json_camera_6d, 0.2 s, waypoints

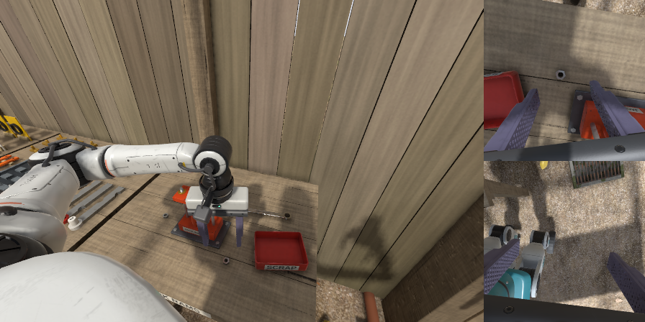R 354 196 32, 0 83 56, 77 36 -53, 128. L -50 205 504, 1 83 56, -100 -1 3, 74. Base. Camera 542, 0 -83 -56
{"right": {"position": [0.354, 0.196, 0.032], "rotation": [0.638, -0.431, 0.638, 0.770, 0.357, -0.528], "gripper": 0.128}, "left": {"position": [-0.050, 0.205, 0.504], "rotation": [-0.028, 0.560, -0.828, -1.000, -0.012, 0.026], "gripper": 0.074}, "base": [0.000, 0.000, 0.000]}

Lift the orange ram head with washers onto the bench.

{"right": {"position": [0.354, 0.196, 0.032], "rotation": [0.638, -0.431, 0.638, 0.770, 0.357, -0.528], "gripper": 0.128}, "left": {"position": [-0.061, 0.151, 0.483], "rotation": [-0.269, 0.533, -0.802, -0.963, -0.145, 0.227], "gripper": 0.076}, "base": [0.000, 0.000, 0.000]}
